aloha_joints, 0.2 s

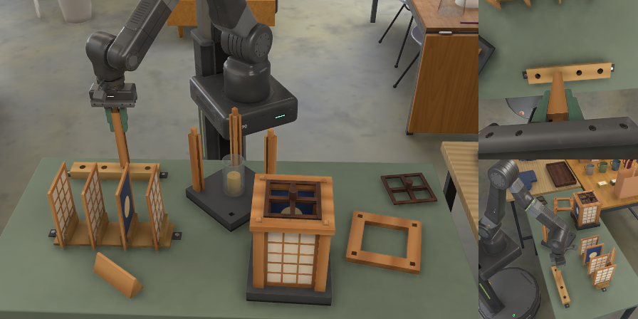R joints 65 34 92 0 54 -37, 199 -450 165, 0 0 -100, -47 -88 0, 22. Torso joints 479. Base. Camera 1502 -703 1013, -73 34 -60, 43 90 -2
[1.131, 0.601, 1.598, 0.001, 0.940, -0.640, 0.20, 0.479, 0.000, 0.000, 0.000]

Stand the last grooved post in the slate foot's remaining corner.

[1.090, 0.556, 1.578, 0.001, 1.007, -0.661, 0.00, 0.479, 0.000, 0.000, 0.000]
